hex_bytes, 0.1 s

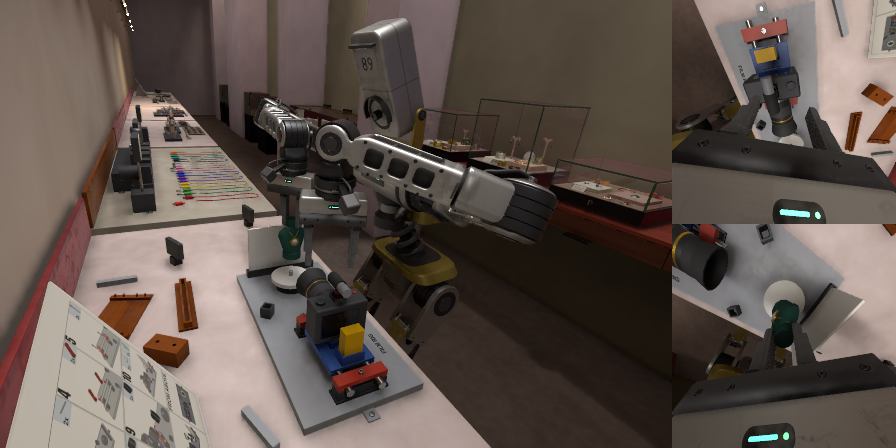R -85 334 812, 1 100 0, -95 1 33, 24. L 9 301 568, 0 100 0, -100 0 -4, 64. Base. Camera 1354, 3 38 92, 100 -7 0

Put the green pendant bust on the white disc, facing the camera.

7FF7FB85A800800800DF28008008008008008006A9800800800
